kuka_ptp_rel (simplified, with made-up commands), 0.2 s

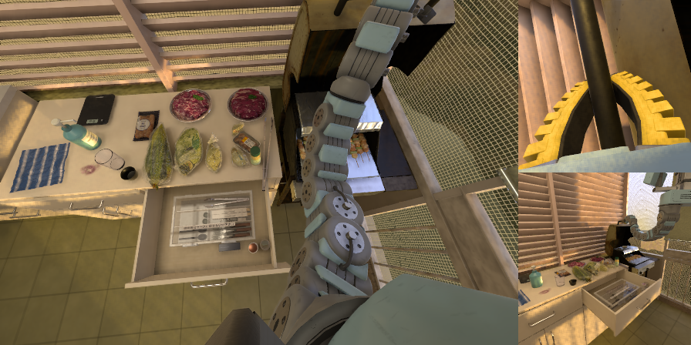R joints 80 22 -14 20 -29 -23 -95, 398 -793 1349, 19 -96 -22, -20 18 -96, 13. Torso joints 455. Base. Camera 257 -42 1618, 24 -27 -93, -75 -67 0

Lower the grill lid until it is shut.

PTP_REL {A1 -1.16, A2 -2.75, A3 -0.18, A4 3.32, A5 0.00, A6 0.35, A7 -2.46}
GRIP(0.0)
